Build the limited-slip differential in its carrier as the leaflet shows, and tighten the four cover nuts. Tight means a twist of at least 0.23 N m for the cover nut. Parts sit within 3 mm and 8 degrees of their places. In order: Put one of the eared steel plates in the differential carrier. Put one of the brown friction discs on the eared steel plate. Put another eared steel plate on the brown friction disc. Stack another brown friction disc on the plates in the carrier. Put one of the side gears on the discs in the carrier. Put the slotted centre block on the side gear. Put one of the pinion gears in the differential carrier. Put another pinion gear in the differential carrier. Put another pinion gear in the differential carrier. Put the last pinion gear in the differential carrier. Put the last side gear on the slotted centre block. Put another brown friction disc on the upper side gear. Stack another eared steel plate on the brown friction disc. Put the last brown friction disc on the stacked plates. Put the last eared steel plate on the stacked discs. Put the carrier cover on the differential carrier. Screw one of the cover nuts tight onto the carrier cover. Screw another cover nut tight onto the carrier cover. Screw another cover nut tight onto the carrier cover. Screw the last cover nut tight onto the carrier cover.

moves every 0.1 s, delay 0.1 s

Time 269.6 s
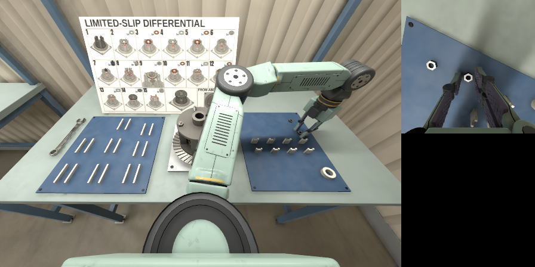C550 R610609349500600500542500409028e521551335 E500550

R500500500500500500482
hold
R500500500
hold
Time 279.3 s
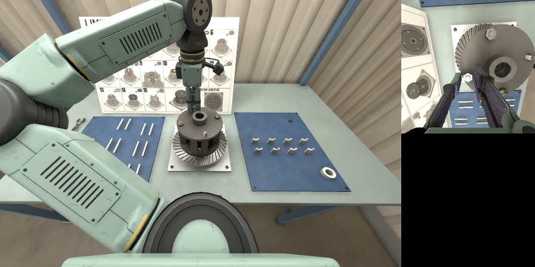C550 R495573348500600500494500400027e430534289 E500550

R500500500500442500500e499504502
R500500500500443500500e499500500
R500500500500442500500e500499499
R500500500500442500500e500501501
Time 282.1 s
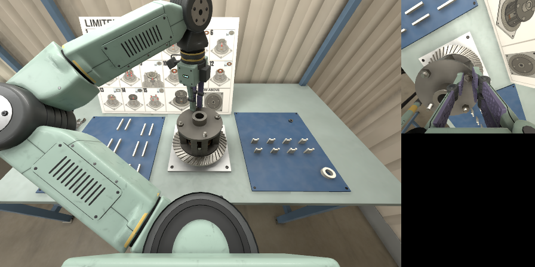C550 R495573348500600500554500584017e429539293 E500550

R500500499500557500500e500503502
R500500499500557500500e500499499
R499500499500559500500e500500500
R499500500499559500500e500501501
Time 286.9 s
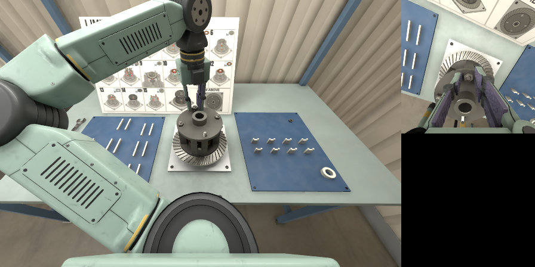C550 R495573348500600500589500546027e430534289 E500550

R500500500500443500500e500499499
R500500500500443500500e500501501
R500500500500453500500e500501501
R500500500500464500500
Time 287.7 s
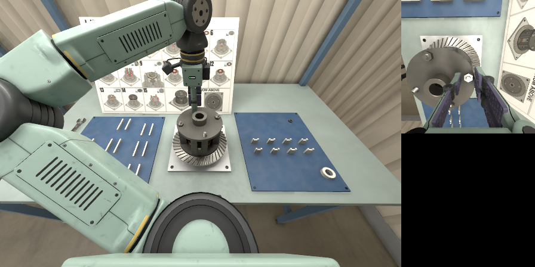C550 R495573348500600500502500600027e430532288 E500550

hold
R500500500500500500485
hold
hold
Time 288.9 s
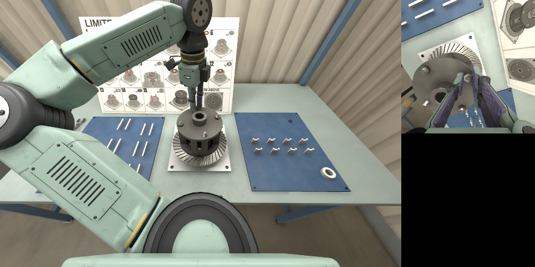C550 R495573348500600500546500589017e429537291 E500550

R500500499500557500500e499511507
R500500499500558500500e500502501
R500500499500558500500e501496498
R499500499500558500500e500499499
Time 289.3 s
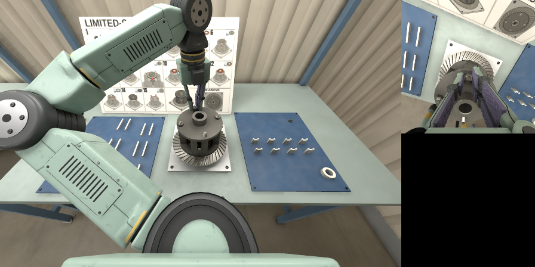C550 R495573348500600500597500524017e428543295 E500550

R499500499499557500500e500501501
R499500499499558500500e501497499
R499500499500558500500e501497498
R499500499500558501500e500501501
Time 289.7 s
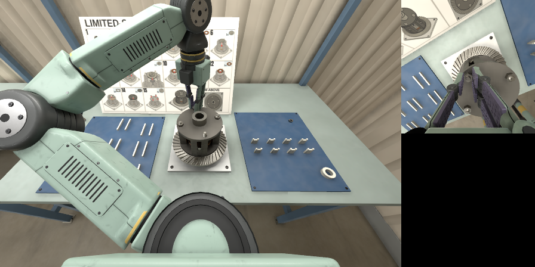C550 R495573348500600500581500442017e428542295 E500550

R499500499500557501500e500499500
R499500500500557500500e500497498
R499500500500559500500e500499499
R499500500500558501500e500500500
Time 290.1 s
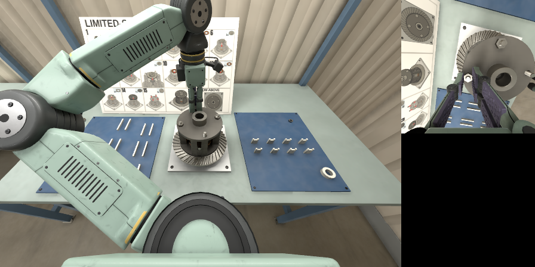C550 R495573348500600500510500400017e428542295 E500550

R499500500500557501500e501497499
R499500500500558501500e500502501
R499500500500558500500e500501501
R499500500500558500500e500498499
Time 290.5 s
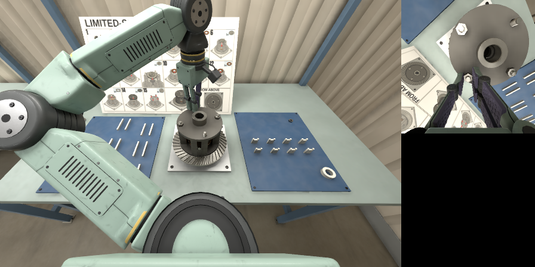C550 R495573348500600500431500428017e428543295 E500550

R499500500500558501500e500499500
R499500500500558501500e501500501
R499500500500557500500e501497498
R499500500500556500500e500502501
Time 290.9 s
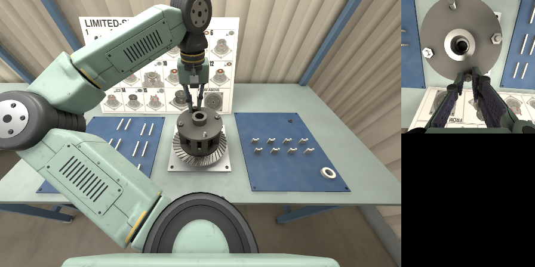C550 R495574348500600500400500504017e428543295 E500550

R499500500500546500500
R500500500500532500510
R500500500500517500500
hold
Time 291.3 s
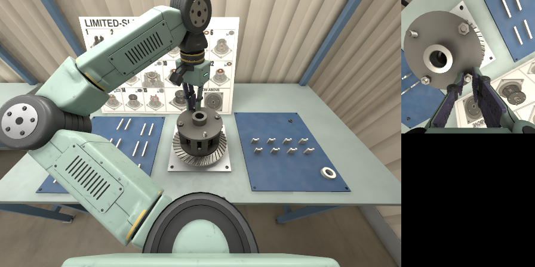C550 R495573348500600500420500560018e428546297 E500550

R500500500
hold
hold
R500500500500477500500
R500500500500453500500e501475484
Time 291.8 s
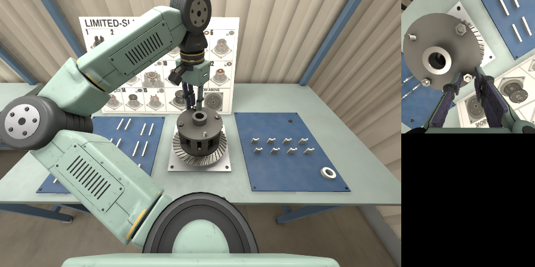C550 R495573348500600500421500561027e428547298 E500550

R500499500500443500500
R500499500500444500500
R500500500500443500500e503482487
R500500500500443500500e502491493
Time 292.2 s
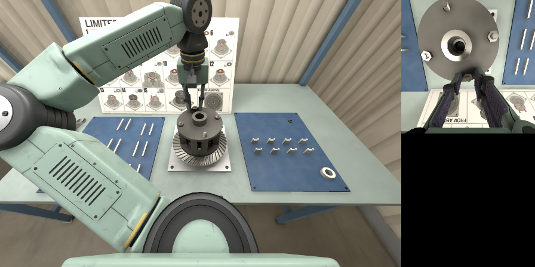C550 R495574348500600500400500491027e429537291 E500550

R500500500500442500500e501497498
R500500500500442500500e499501500
R500500500501444500500e499501500
R500500500501443500500e500498498
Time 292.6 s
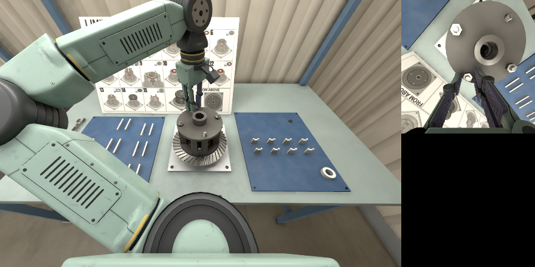C550 R495573348500600500440500420027e430534289 E500550

R500500500500443500500e501499500
R500500500500443500500e500501501
R500500500500442500500e499504502
R500500500500443500500e500501501
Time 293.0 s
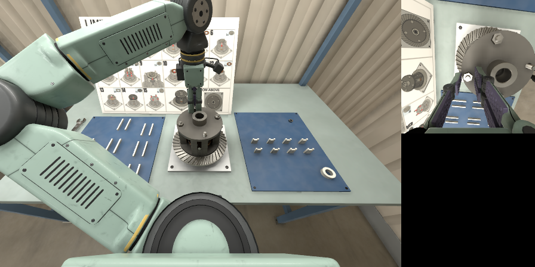C550 R495573348500600500509500400027e430534289 E500550

R500500500500444500500e500501501
R500500500500442500500e499502501
R500500500500443500500e500499499
R500500500500443500500e500498498
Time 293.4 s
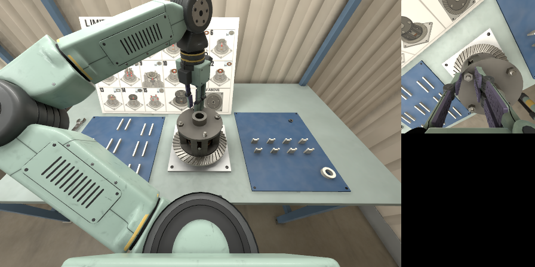C550 R495573348500600500587500450027e429535290 E500550

R500500500501443500500e500501500
R500500500501442500500e500500499
R500500500500443500500e501497499
R500500500500444500500e500500501
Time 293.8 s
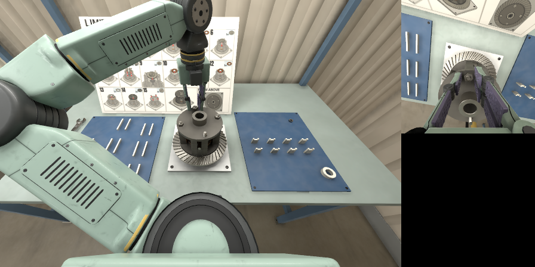C550 R495573348500600500595500532027e430534289 E500550

R500500500500443500500e500501501
R500500500500446500500e501497498
R500500500500453500500e500499500
R500500500500464500500e499503502
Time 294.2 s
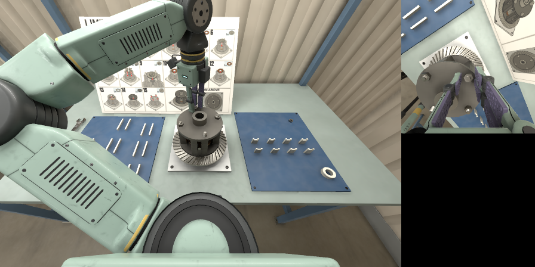C550 R495573348500600500542500591027e430533289 E500550

R500500500500481500500
R500500500500494500500
hold
hold
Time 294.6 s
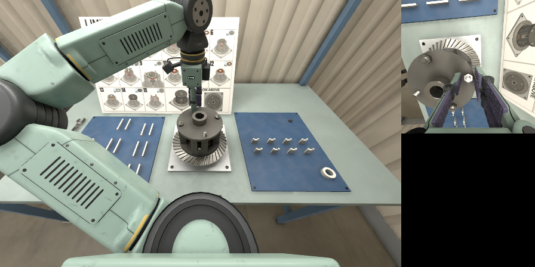C550 R495573348500600500509500600027e430534289 E500550

R500500500500500500485
hold
hold
hold
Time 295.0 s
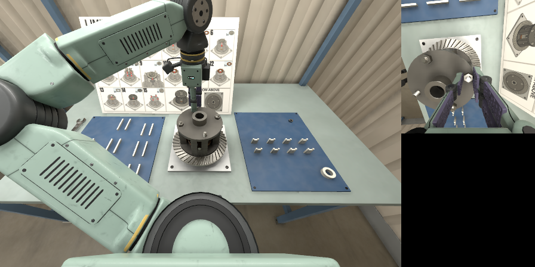C550 R495573348500600500509500600020e430534289 E500550

hold
hold
R500500500500513500493
R500500500500535500500
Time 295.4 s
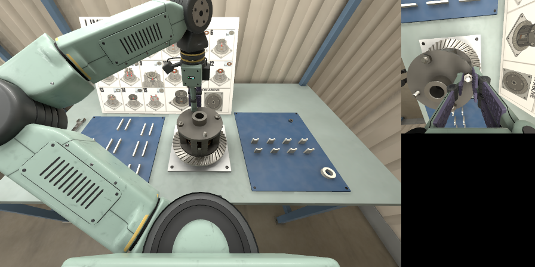C550 R495573348500600500511500599017e430534289 E500550

R500500500500551500500
R500500500499556500500e497520513
R500500499499557500500e499510507
R500500499500557500500e499504502
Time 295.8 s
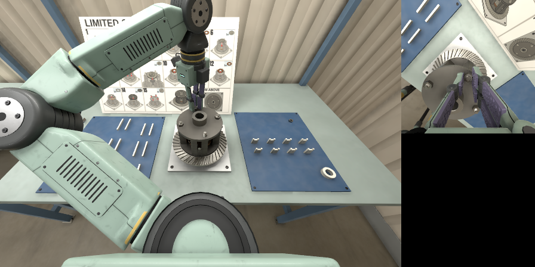C550 R495573348500600500575500566017e428541294 E500550

R500500499500558500500e499499498
R500500499499559500504e500498498
R500500499499558500500e500501500
R499500499499557500500e500500500
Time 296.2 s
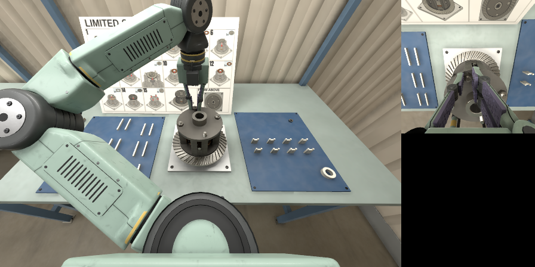C550 R495573348500600500600500498017e428542295 E500550

R499500499500557500500e499502501
R499500499500557500500e499502501
R499500499499559500500e500498499
R499500499499558501500e501496498
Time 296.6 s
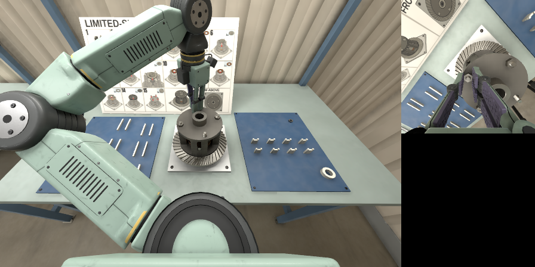C550 R495574348500600500556500417017e428543295 E500550

R499500499500557501500e500500500
R499500500500558500500e500499499
R499500500500558500500e500497498
R499500500500557501500e500501501
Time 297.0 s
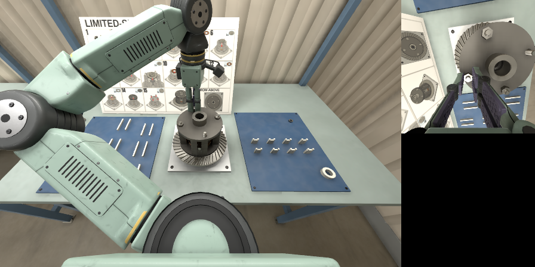C550 R495574348500600500475500403017e428543295 E500550

R498500500500558501500e500501501
R499500500500558500500e500501500
R499500500500558500500e500501500
R499500500500558501500e501498499
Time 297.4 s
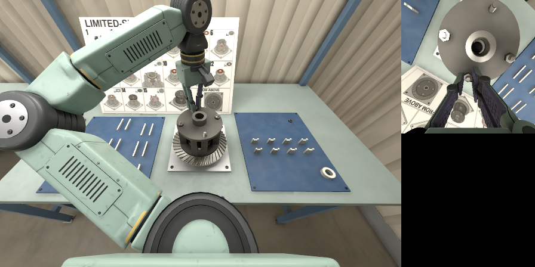C550 R495574348500600500411500455017e428543295 E500550

R499500501500558501500e501495498
R499500501500557500500e500501501
R499500501500550500500
R500500501500538500500
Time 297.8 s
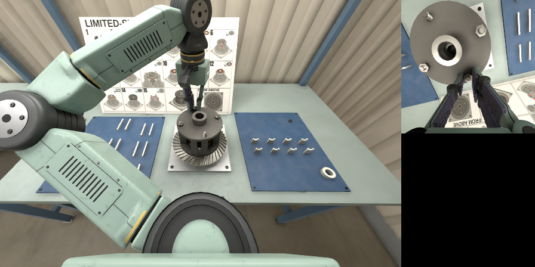C550 R495574348500600500407500537017e428543295 E500550

R500500500500524500510
R500500500500511500500
hold
hold
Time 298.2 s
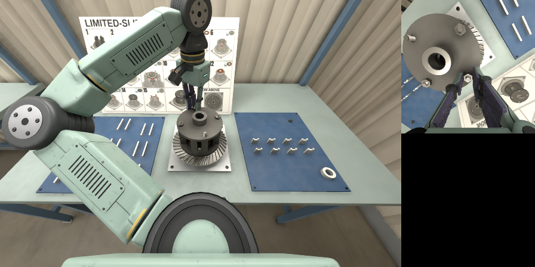C550 R495574348500600500422500562023e428548298 E500550

hold
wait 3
R500500500500476500500e500485490
R500500500501451500500
R499499500501441500500
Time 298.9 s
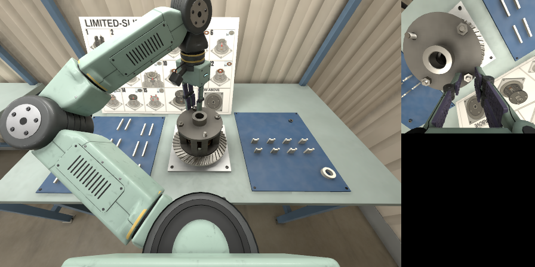C550 R495574348500600500414500552027e428546297 E500550

R500500500500441500500e504472481
R500500501500440500500e504480487
R500500500500441499500e502491494
R500500500500441499500e500496497
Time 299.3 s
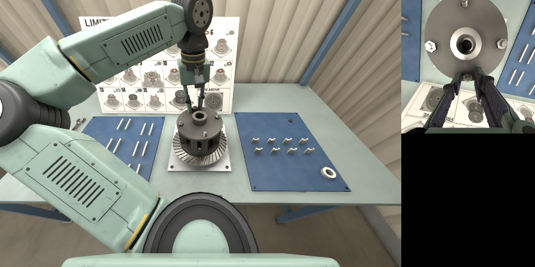C550 R495574348499600500405499468027e430534290 E500550

R500500500500440500500e499500499
R500500500500440500500e499504502
R500500500500441500500e499501500
R500500500500441500500e500498498
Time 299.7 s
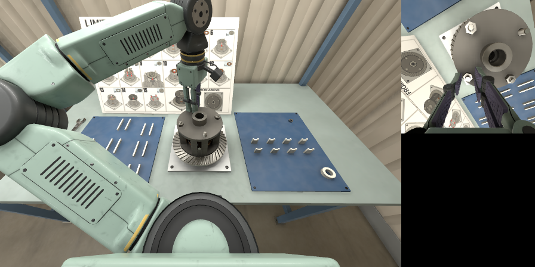C550 R495574348500600500465500406027e429534289 E500550

R500500500500440500500e500500500
R500500500500441500500e499504502
R500500500500440500500e500501501
R500500500500441500500e501497498
